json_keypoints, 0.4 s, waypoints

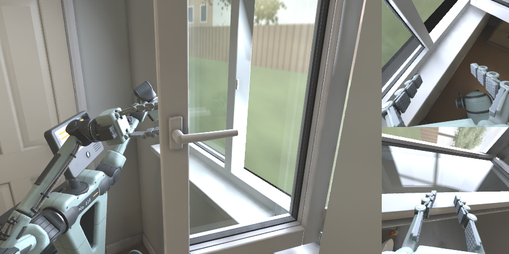R 533 -221 1490, 97 -3 26, -26 -12 96, 48. L 438 215 1267, 61 0 -79, 0 -100 0, 116. Camera 762 -812 1686, -24 91 -33, 97 25 0
{"right": {"points": [417.0, -217.8, 1459.1, 541.6, -217.0, 1457.7, 524.0, -225.5, 1522.7]}, "left": {"points": [364.5, 215.1, 1361.3, 438.3, 147.2, 1266.6, 437.9, 283.2, 1266.5]}}

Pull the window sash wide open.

{"right": {"points": [345.1, -190.7, 1444.5, 475.0, -187.2, 1425.1, 446.7, -200.4, 1527.1]}, "left": {"points": [364.2, 215.4, 1361.4, 437.9, 147.4, 1266.7, 437.6, 283.4, 1266.5]}}
